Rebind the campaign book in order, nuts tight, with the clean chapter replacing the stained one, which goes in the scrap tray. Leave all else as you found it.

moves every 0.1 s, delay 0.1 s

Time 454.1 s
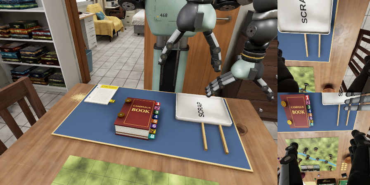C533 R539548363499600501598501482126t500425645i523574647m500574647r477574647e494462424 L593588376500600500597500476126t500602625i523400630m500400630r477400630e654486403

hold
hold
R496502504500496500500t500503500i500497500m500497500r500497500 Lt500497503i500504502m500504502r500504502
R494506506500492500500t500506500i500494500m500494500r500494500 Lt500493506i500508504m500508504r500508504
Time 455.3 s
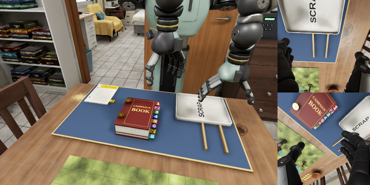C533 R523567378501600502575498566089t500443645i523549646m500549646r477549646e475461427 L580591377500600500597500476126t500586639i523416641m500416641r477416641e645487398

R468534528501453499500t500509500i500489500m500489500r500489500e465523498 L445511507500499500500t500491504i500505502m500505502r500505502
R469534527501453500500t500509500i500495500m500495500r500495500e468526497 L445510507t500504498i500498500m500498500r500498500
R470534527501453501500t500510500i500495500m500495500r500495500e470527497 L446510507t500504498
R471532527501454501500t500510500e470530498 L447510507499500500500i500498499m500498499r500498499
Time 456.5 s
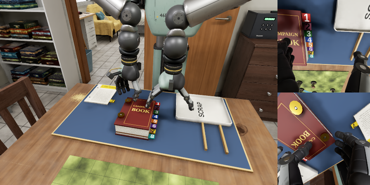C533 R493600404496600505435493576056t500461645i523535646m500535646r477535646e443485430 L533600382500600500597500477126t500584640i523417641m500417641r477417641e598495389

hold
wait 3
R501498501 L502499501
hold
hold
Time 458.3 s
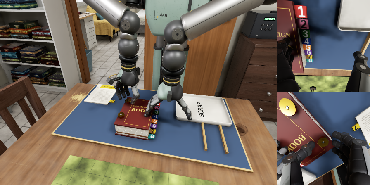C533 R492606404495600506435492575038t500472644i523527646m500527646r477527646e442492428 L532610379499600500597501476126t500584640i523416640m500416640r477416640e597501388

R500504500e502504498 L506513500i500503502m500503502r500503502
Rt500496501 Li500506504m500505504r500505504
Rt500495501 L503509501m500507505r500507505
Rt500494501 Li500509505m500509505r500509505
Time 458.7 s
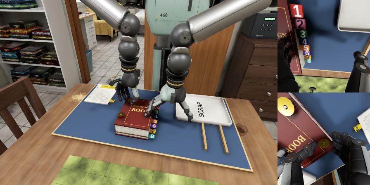C533 R492608404495600506435492576036t500474644i523527646m500527646r477527646e442494428 L534612379495600500597505476126t500584640i523411638m500411638r477411638e600503388

R500502500t500498501i500499500m500499500r500499500 Li500510505m500511505r500510505
R501500499t500503501i500495500m500495500r500495500 Li500511505m500511505r500511505
R502499498t500507501i500492500m500492500r500492500 Li500511505m500511505r500511505
R502499498t500508501i500490500m500490500r500490500 L504509501499499493500i500511505m500511505r500511505
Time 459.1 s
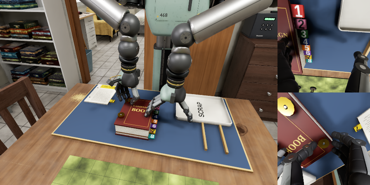C533 R492608404495600506435493576035t500474644i523527646m500527646r477527646e442494428 L533612379494600501597506476126t500585640i523413639m500413639r477413640e601503388

Rt500507498i500496499m500496499r500496499 Li500511506m500511505r500511505
Rt500517493i500493497m500490497r500493497 Lm500511505
R501499500500497500500t500527486i500488495m500484494r500488495 Li500511506r500511505
R502499501500477500500t500528484i500487495m500481493r500487495 Lm500511505
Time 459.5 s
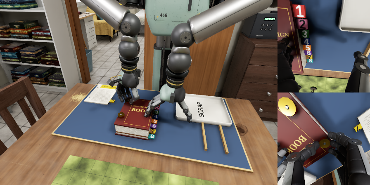C533 R493608404495600506435492576023t500482643i523518645m500522647r477518645e442494427 L533612379493600501597506476126t500585640i523415640m500416640r477416640e601503388

R501499502500456501500t500528485i500488496m500476492r500488496 Li500511505r500511505
R500499503500447501500i500492498m500472490r500492498e501498499 Li500512506m500511506
R499498504499444500500t500522488e494507503 Lr500511506
R497499503499444500500t500519491i500499501m500471490r500499501e491508505 Lm500512506r500512506
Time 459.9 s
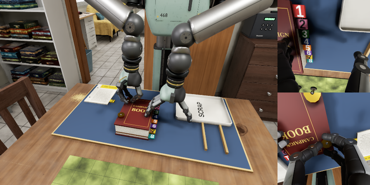C533 R494608404492600503405492531019t500489641i523503640m500526648r477503640e444492426 L533612379493600501597507476126t500585640i523415641m500416640r477416640e601503388

R497500502500448500500t500513494i500503502m500477493r500503502 Li500513506
R498500500500468501500t500508498i500505503m500479494r500505503
R498501499500488501500t500505499i500506502m500481494r500506502 Li500513505m500512505r500512505
R499501498t500502500i500506502m500483495r500506502
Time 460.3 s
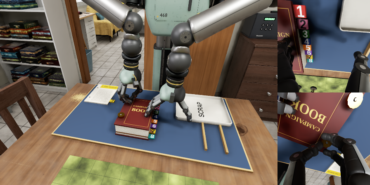C533 R494607405493600497407492464019t500489641i523504642m500526648r477504642e442493428 L533612379493600501597507476126t500585640i523416641m500416641r477417641e601503388

Rt500500501i500506502m500485496r500506502 Lm500512505
R500500500500500500500t500500501i500505502m500486496r500505502
hold
Rt500504499i500499500m500486496r500501500
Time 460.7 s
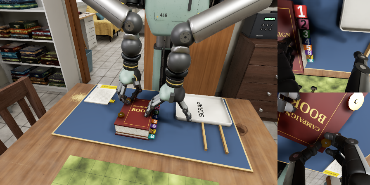C533 R493607405493600497408492462021t500485644i523511644m500524648r477511645e442493428 L532611379493600501597507476126t500584640i523418641m500418642r477418642e601503388

hold
Rr500499500
Li500511505
Lm500510505r500510505
R501500500
hold
Rt500502499m500494499 Li500511505
Rt500499500i500501500m500501500 Lr500510504
Rr500501500 Lm500511504
Rt500499500i500501500r500502500
Rt500499500i500502500m500500499
Rt500498500i500502500m500501500r500503500
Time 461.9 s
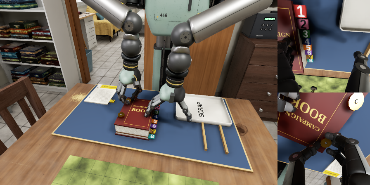C533 R493607405493600497408492462025t500484644i523512645m500526648r477513645e442493428 L532612379493600501597507476126t500584640i523417641m500417641r477417641e601503388

Rt500494500i500508500m500505499r500506500
Rt500490500i500513501m500507499r500511501
Rt500489500i500513501r500512501
Ri500509501m500502499r500509501 Lm500510505
Rt500495501i500505501m500499500
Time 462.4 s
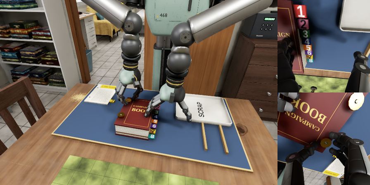C533 R493607405493600497408492462039t500476644i523523645m500532647r477522646e442493428 L532612379493600501597507476126t500584640i523417641m500417641r477417641e601503388

Rm500497500r500503501
R497499498m500497500
R492498495t500499500m500497500
R486498500499502500500e487503510
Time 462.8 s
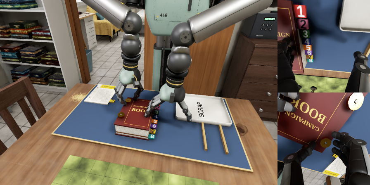C533 R493607405493600497408492462042t500471645i523527646m500530647r477528647e441493428 L533612379493600501597507476126t500584640i523417641m500417641r477417641e601503388

R482499509499505500500e478510516
R479499509500506500500e478511517 Lm500511505
R476499499500506500500
R482500488500507500500
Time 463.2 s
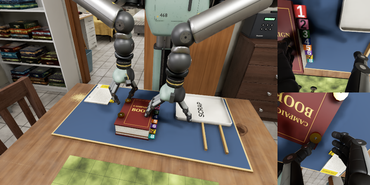C533 R485607407493600497406492467042t500469645i523528646m500528647r477528647e433496434 L533612379493600501597507476126t500584640i523417641m500417641r477417641e601503388

R493500479500507500500t500502500
R506499477500507501500
R518500483500507501500
R524500495500507500500t500497501
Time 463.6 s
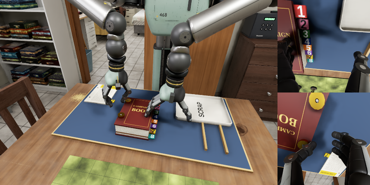C533 R480607400492600498403492477037t500473644i523528646m500528647r477528647e433497435 L532612379494600501597506476126t500584640i523417641m500417641r477417641e601503388

R525500509500507500500t500494501
R518501521500506500500t500492501 Lr500510505
R508501529501506500500t500491501
R493501528501506500500t500495501
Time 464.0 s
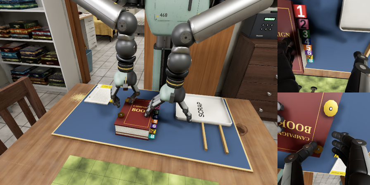C533 R489606400493600498401492487039t500472645i523528646m500528647r477528647e438497430 L533612379493600501597507476126t500584640i523417641m500417641r477417641e601503387

R482500518500506500500 Li500512505
R479500505500506500500t500502500
R481500493501506500500
R489500484500507500500t500504499e499497502
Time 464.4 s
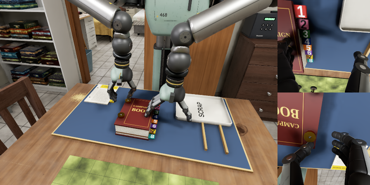C533 R484607409492600499400492496044t500466646i523528646m500528647r477528647e431498436 L532611379493600501597506476126t500584640i523417641m500417641r477417642e601503388

R500499477499507500500t500504499
R512499479500507500500
R522500487500507501500t500497501
R525501501500507501500t500495502
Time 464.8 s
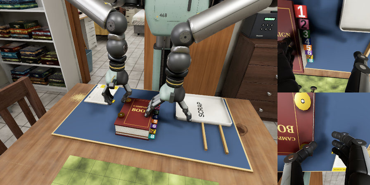C533 R481606402493600500401493507035t500475643i523528646m500528647r477528647e433498435 L532611379493600501597507476126t500584640i523418641m500417642r477417642e601503388

R524501514500507500500t500491502
R516501526501506499500t500488503 Li500511505r500510504
R503503534502505500500t500487503
R488505526502506501500t500492502 Li500511505m500510505r500510504
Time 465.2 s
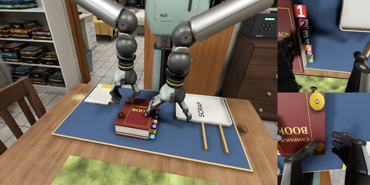C533 R490605404493600500402493518038t500472644i523528646m500528647r477528647e436498431 L533612379493600501597507476126t500584640i523417641m500417641r477417642e601503387

R480503512501506500500
R481500499500506500500t500500501
R484499488500507501500t500503500
R493499478500508501500t500505500
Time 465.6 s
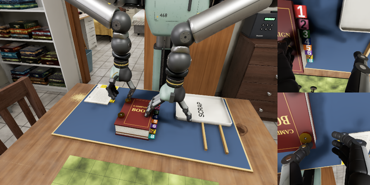C533 R484607411493600502404493526048t500463646i523528646m500528647r477528647e430499437 L533611379493600501597507477126t500584640i523417641m500417642r477417641e601503388

R506499473499508500500t500502500 Lr500509504
R518500482499507500500
R526500494500507500500t500494501e520496482 Lm500510504
R527500508500506500500t500491501e518493485
